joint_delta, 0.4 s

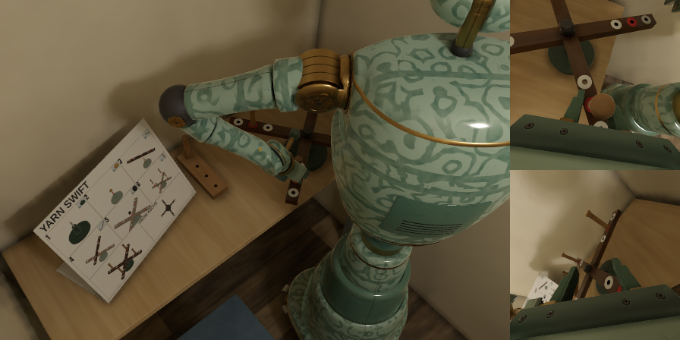R joints 0 22 -55 96 -122 0 -2, 319 45 166, 57 79 -23, 49 -55 -68, 62. L joints 11 75 -92 127 -25 -39 -91, 161 247 131, 44 -38 -82, -65 -76 1, 37. Torso joints 524. Base. Camera -690 325 1261, 60 4 -80, 7 -100 0

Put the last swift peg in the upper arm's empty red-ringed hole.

L497508500507495500503509 B500500500
